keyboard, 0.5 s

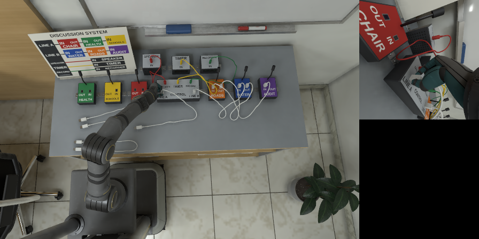R -71 1211 425, 49 87 2, 0 -2 100, 2, tips 12 30 103, 13 51 105, 6 38 52. Base. Camera 1280, 2 97 23, 100 -2 0

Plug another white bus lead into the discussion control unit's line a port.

> f5 x2 thumb -2 0 0
